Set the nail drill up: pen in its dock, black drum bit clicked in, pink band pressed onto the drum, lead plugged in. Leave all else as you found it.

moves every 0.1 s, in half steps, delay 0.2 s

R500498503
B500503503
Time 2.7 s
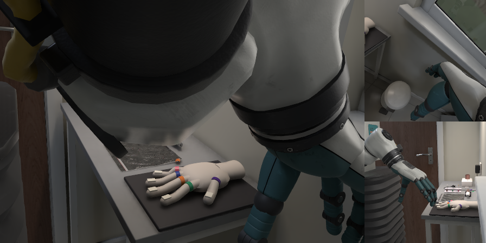C520 R528547307500600500589500545096t515488623i521606624m504606625r487607622l472604602e491466222

B499510510
B497520519
R495496509 B496530528
B494539537
B493546544
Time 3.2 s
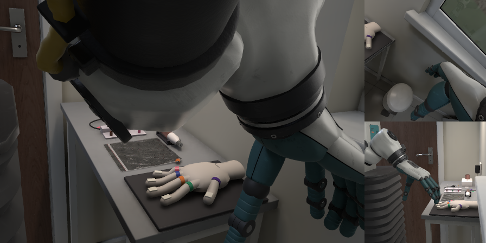C520 R525547319500600501587500550096t515488623i521606624m504606625r487607622l472604602e493465234

B492553551
B491557555
B489561559
B489563561
B489563562
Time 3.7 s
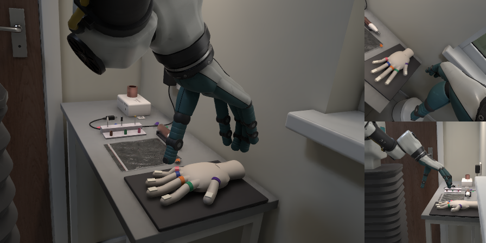C520 R505547364500600500575500566096t515488623i521606624m504606625r487607622l472604602e490466273

B489562560
B490559557
B491554553
B492549548
B493542541
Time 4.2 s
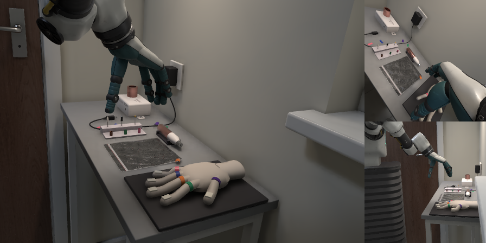C520 R472547409500600500559500581096t515488623i521606624m504606625r487607622l472604602e478467316

B495533532
B497525524
B498515514
B499506506
hold
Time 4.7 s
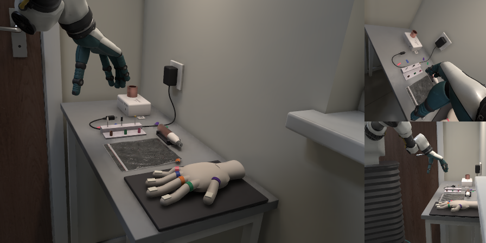C520 R451547429500600500549500587096t515488623i521606624m504606625r487607622l472604602e468467337

hold
hold
hold
hold
hold
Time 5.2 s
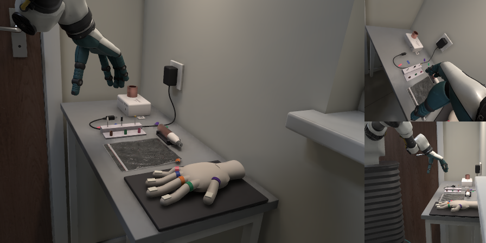C520 R452547428500600500549500587096t515488623i521606624m504606625r487607622l472604602e468466338

hold
hold
hold
Ri499500500m500491500r500498500
Ri497500500m500470494r500475500l501490505
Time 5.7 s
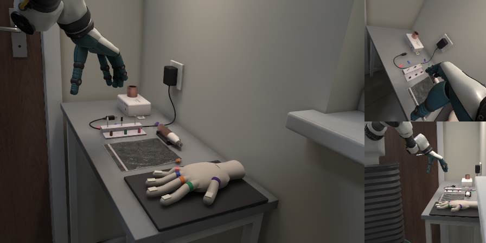C520 R452547428500600500549500587096t515488623i521606624m504606625r487607622l472604602e468466338

Ri495500500m501448474r501445484l504460505
Ri495500500m502451454r502442458l507438483
Rm502472458r502464448l506450456
Rr501489464l503478457
Rr501499485l500499478
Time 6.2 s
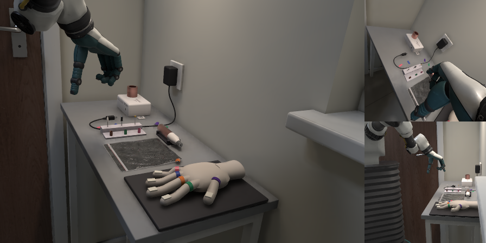C520 R452547429500600500549500587072t515488623i515605624m506545582r489541582l478540585e468466338

Rl500500494
Rl501500498
Rr500500499l501500498
hold
Rl500500498
hold
Rl500500499
hold
Rt500501501i500498501
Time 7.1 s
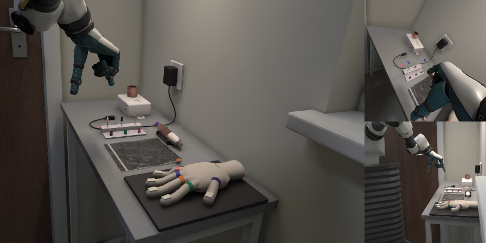C520 R452547429500600500549500587071t515488623i515605624m506544575r490540566l479539560e468466338

R500498504t500512502i500483502
R509500507t500512501
R513502509t500513501i500488500
R515502509i500491499
R511500507i500489500
Rt500503498i500488500
Rt500507499i500495500
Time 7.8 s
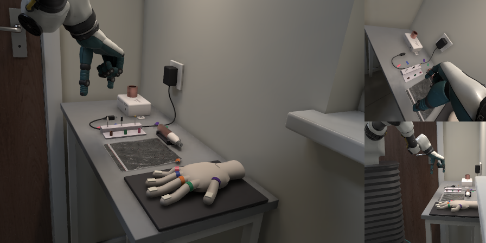C520 R455548430500600500549500587045t515504626i515584625m506544575r490540566l479539560e468464340

Rt500510500i500495500
Rt500511500i500496500
Rt500511500
Rt500505499i501492499m500500499l500501499
R496496502t501520496i503477494m500500497r500501498l500500498
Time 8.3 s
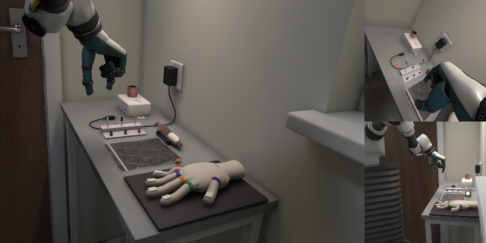C520 R455548430500600500549500587028t515516625i515573625m506544575r490540566l479539560e468464340

R494496502t500506499i500495499m500500499r500501500l500500499
Rt500498501i499509502m500500501r500500501
Rl500500501
hold
hold
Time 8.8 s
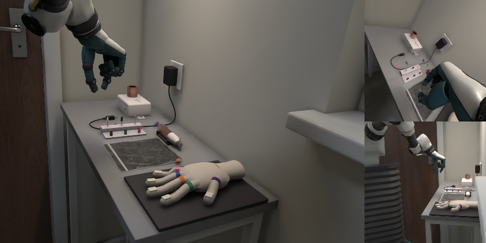C520 R455548430500600500549500587016t515525624i516568625m506543574r490540566l478539559e468464340

hold
R500496502
R506494503502502498500
R512492503504504498500
R518490502506508498500
R526486504508510497500
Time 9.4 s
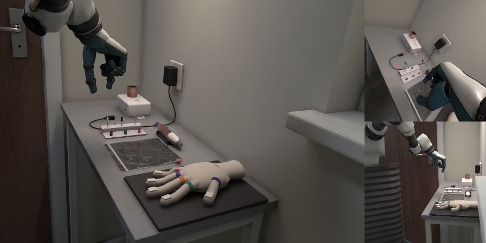C520 R457547431501600502551498586021t515521624i515572626m506544574r490540566l478539560e468465339

R534484503510512497500
R538484503512514497500
R540484501512516497500
R544484498514516497500
R546486498514518497500
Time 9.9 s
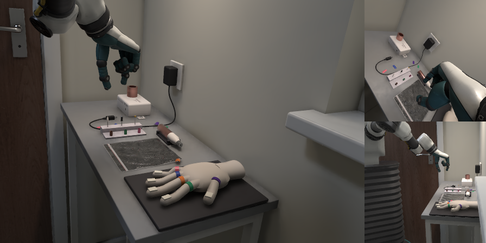C520 R466544431503599510560490580021t515521624i515572626m506544574r490540566l478539560e466475330

R544490496514520499500
R540494497512520499500
R538500497512520501500
R534502499512518503500e465600489
R528508502513518507500e458614498
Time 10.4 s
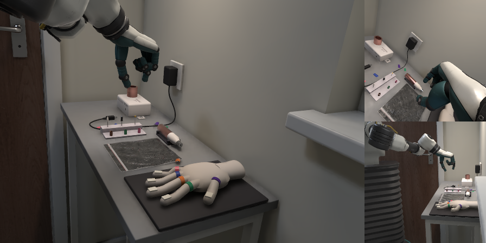C520 R478542430506598521572481567021t515521624i515572626m506544574r490540566l478539560e460495323

R520512504511518509500e458604508
R515516507511516509500e459594517
R509516511509514509500
R503518516509512509500
R498520518507510511500
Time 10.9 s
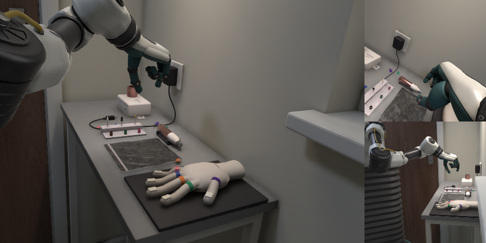C520 R483545431502595530583481553021t515521624i515572626m506544574r490540566l478539560e449522325

R492518521507508511500
R488516523507506511500
R486514523505504512500
R486512523505502510500
R486510521505500508500
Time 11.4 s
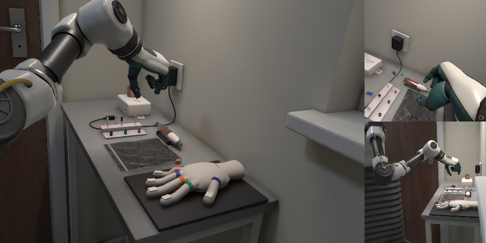C520 R481550437494593536588488547021t515521624i515572626m506544574r490540566l478539560e439539336

R488506519502500506500
R489504513502500506500
R493500509
hold
hold
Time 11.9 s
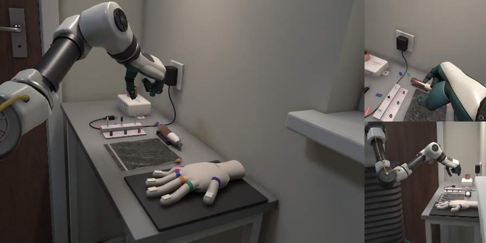C520 R479553441489592538588491546021t515521624i515572626m506544574r490540566l478539560e435544342

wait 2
R504504504
R513514509
R529528516
R544544520
R556562525
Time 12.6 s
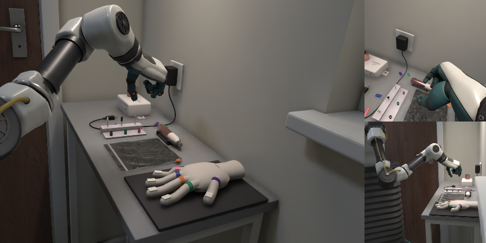C520 R481555442489592538588491546021t515521624i515572626m506544574r490540566l478539560e434545345

R560574527500502498500
R552574524
R538570517
R523556510
R510540505
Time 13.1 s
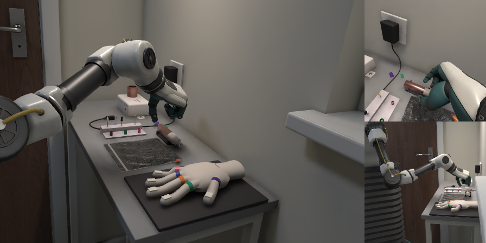C520 R496574449489592538588492546021t515521624i515572626m506544574r490540566l478539560e431549355

R502522500
R498510500
hold
hold
hold
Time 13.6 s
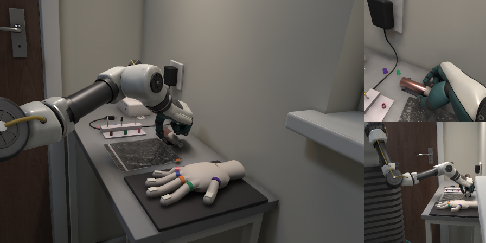C520 R498581449490592538588491546021t515521624i515572626m506544574r490540566l478539560e429550358

R498496498t500506500i500494500
hold
Rt500505500i500493500
Rt500505500i500493500
Ri500493500
Rt500504500i500498499
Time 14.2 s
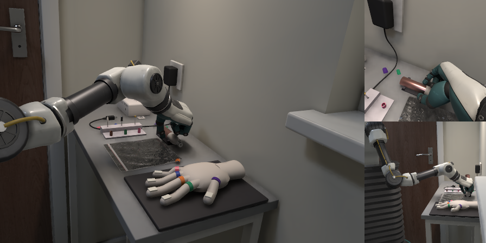C520 R498581449490592538589491546012t516527624i516566626m506544574r490540566l478539560e429550357

Rt500503499i501493498
Rt500509497i502487496m500500498r500500497l501501498
Rt501515495i503482494m500500497
Rt501516495i503483494m500500497r500500497l501501497
Rt501516495i502483494m500500497r500500497
Rm500500497r500500497l500500498
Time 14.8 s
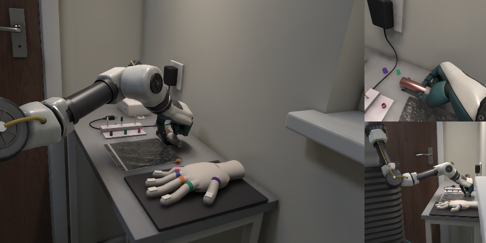C520 R498581449490592538589491546008t516530624i516562626m506544572r490540564l479540558e429550357

Rm500500497r500500497l500500498
Rm500500497r500500497l500500498
hold
Rm500500497r500501497l500501498
hold
Rm500500497l500501498
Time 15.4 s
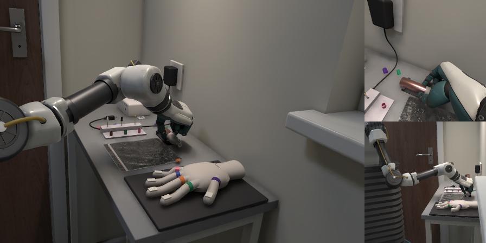C520 R498581449490592538589491546008t515530624i515562626m507544566r490540559l479540553e429550357

R498496498r499501499l500501498
hold
Rm500501499r500501499
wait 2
R498490500
R496484500
R492472503500498498500
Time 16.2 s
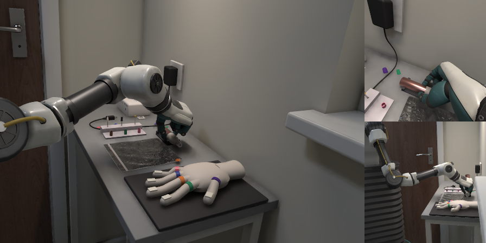C520 R498581449490592538589491546009t515530624i515562626m507545563r490542556l478542551e430550357

R486460505499494494500
R479448512499488486500
R472440520498480476500
R466440531497470466500
R463442539499464460500
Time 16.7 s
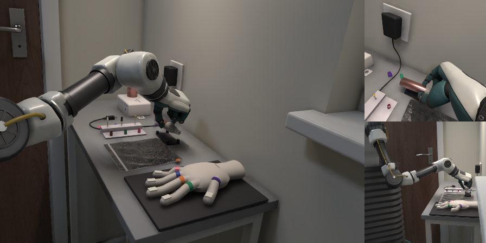C520 R494571451495593537583483553009t515530624i515562626m507545563r490542556l478542551e429550357

R464446545498462456500
R464450549498460454500
R462452553496460454500
R461454558496458454500
R461456559498458452500
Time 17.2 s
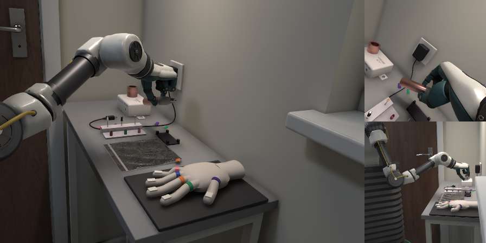C520 R486558463519591537549459577009t515529624i515562626m507545563r490542556l478542551e423553366

R461460559498458452500
R459462562498460454500
R461464561498460454500
R461468561498458454500
R461470561496458452500
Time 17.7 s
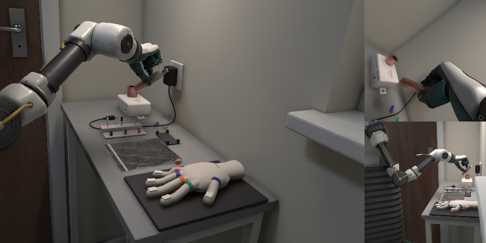C520 R477548480540579546499451587009t515529624i515562626m507545563r490542556l478542551e416554379

R463474561496460452500
R463478561498458452500
R465482559498458454500
R465486559498458454500
R468492555498460454500
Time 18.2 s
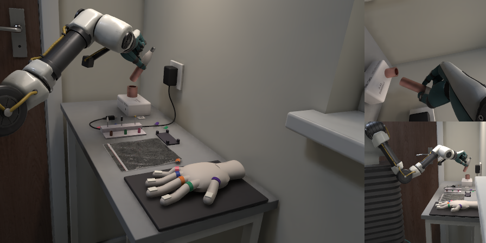C520 R468542496551561561449465578009t515529624i515562626m507545563r490542556l478542551e413551392

R470500551496460454500
R475510542496464458500
R479518534499468464500
R484522523500476472500
R489522515498484482500
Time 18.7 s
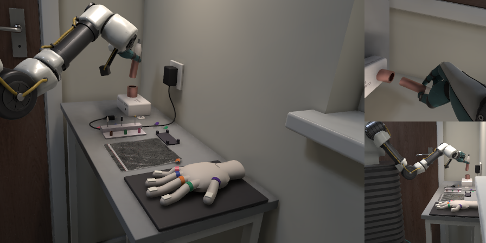C520 R462543510548543576417492556009t515530624i515562626m507545563r490542556l478542551e414546401

R493516509499492490500
R496510502
hold
hold
hold
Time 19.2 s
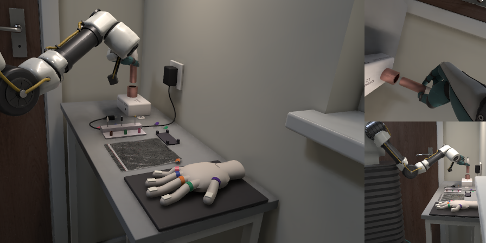C520 R461547512546539580413500550009t515530624i515562626m507545563r490542556l478542551e414546402

R496500498
R496502498
R496508496502500500500
R498510496504500500500
R498514496
R498516498
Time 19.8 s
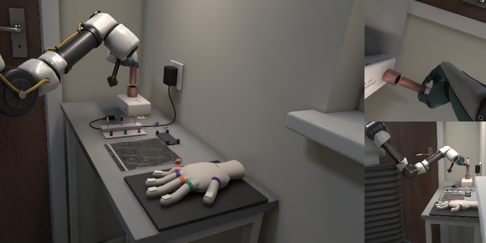C520 R460549512546539580413500550009t515530624i515562626m507545563r490542556l478542551e414547401

R496524498
R496528498
R498528498
R498526498
R498516498
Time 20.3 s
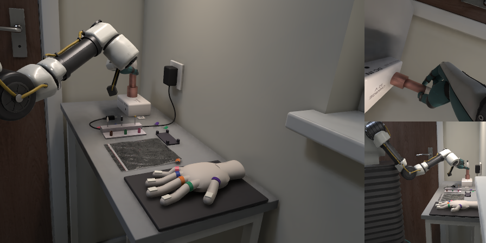C520 R460556512546538580413499550009t515530624i515562626m507545563r490542556l478542551e413548399

R496508500
hold
hold
R498498498
hold
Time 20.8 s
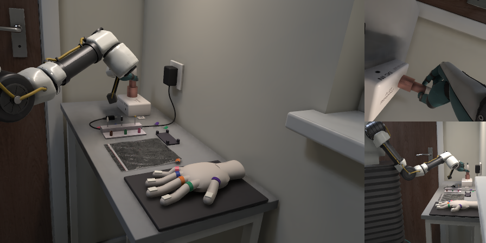C520 R460559512546538580413499550010t515529624i515562626m507545563r490542556l478542551e413548399

hold
Rt501508498i501492498
Rt500499500i500499500
Rt500498500i500502500
Rt500496500i500504500
Rt501495500i500507500m500500502r500499502l500499501
Rm500500504r500497503l501497503
Rt500499500m500500506r500499506l500499504
Rm499500506r500500504l500499503
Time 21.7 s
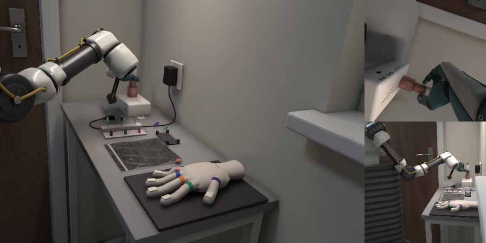C520 R460560511546538580413499550019t515523624i515570626m507545566r490540559l479540553e413548399

Rm499500505r500499503l500501504
Rm500500502r500500502l501499504
R496494498i500499499m500500502r500500502l501499504
R494494495m500500502r500500502
R491492485498500502500r500500502
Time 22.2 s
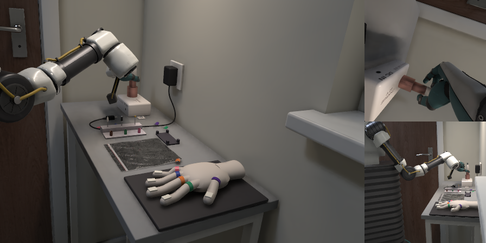C520 R460559511546538580413499550019t515524624i515570626m506545571r490540563l479539559e413548399

R488488471494500504500
R488484453487502509500t500505500i500496500m500499502r500501501
R492486434479502516500
R497494418474502520500
R504500407470502523500t500504500i500496500
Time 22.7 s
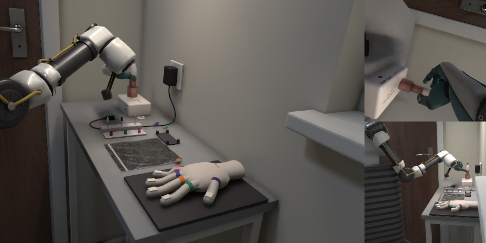C520 R458558502543548576414498551013t515527624i515567625m506543574r491540566l479539560e413551393

R508504401470504525500
R512506399470504525500t500499500i499500500
R512512401468504525500t500504499i500496499m500500499l500500499
R512516407468502523500t500501500i500498500m500501500l500501500
R509522417470502523500t500505499i500496499m500500499
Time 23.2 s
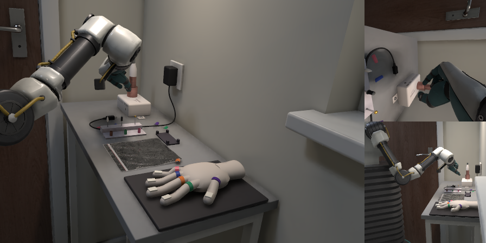C520 R460561476533574558416494554008t515530624i515564625m506543574r491541566l479539559e425551376

R508528433472502522500t501510497i502491497m500500497r499500497l500500498
R506528455477502518500t500501500i500499500m500499500r499500500l500499500
R502522478485502511500t500504499i500496499m500500499r500500499l500500499
R499512490493502507500t501508498i501492498m500500497r500500497l501500497
R498504498496500502500t499494502i499504502m500501501r500500501l500500501
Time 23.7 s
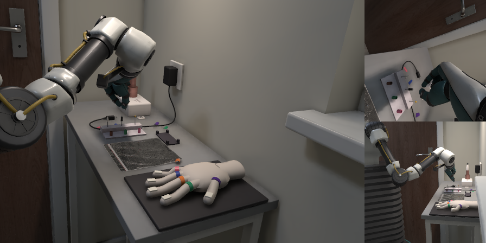C520 R462569460520590540419492558000t515537623i516558624m506543573r490540565l479539559e433548366

Rt499491502
R498496500m500500502r500500502l500500502
Rm500500501r500500501
hold
R498502500
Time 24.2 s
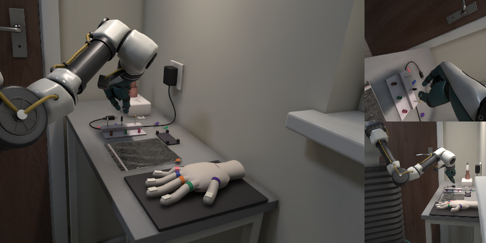C520 R462569460518591538419492558006t515531624i515562626m506544573r490540565l479539559e433548366

R498508498
R498518498502500500500
R498522498
R498522498
R498518500500502498500
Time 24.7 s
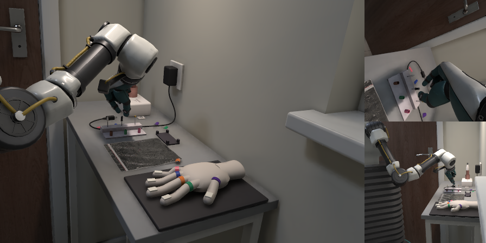C520 R462574459518590539419492558007t515531624i515562626m506544574r490540566l479539559e432548365

R496512500
R496504500
hold
hold
Rt500504501i501494500
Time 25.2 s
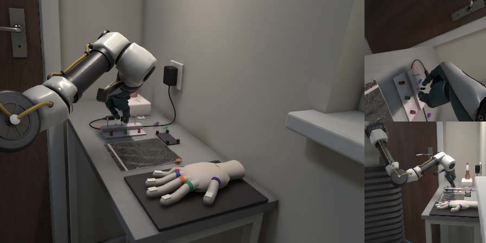C520 R462576459519590539419492558007t515531624i515562626m506544574r490540566l479539559e431549365

hold
Rt500505500
Rt500504499i500495499
Ri500499500
Rt500502500
Rt500502500
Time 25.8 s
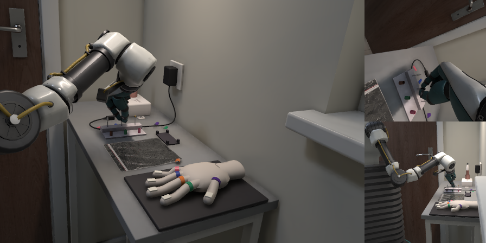C520 R462576459519590539419492558000t515536624i516556626m506544574r490540566l479539559e431549365

Rt500502500i500500499
hold
hold
Rt500502500
hold
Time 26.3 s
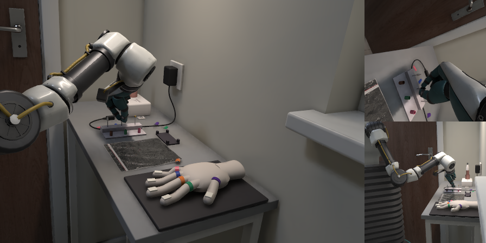C520 R462576459519590539419492558000t515537625i516557625m506544574r490540566l479539559e431549365

R498492500i500499500
R498486500t500502499
R498472504i500498500
R497456508
R498438524
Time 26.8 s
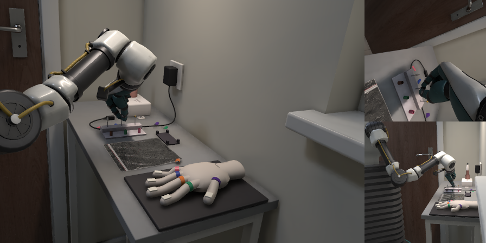C520 R462573460519590539419492558000t515538624i516557626m506544574r490540566l479539559e431549366

R497424540i500497499
R495418559
R496418573t501501499
R495420583498498498500
R495422587
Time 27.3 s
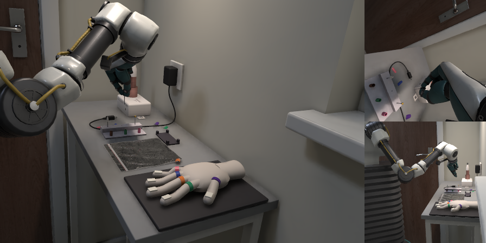C520 R462556472519590539419492558000t515538624i516556626m506544574r490540566l479539559e433545383

R495424589498500498500i500498499
R496426591t500502500
R496430591i501496499
R496436591500500498500t500503499m500500498r500500498l500500498
R495452583t500504499m500500497r500500497
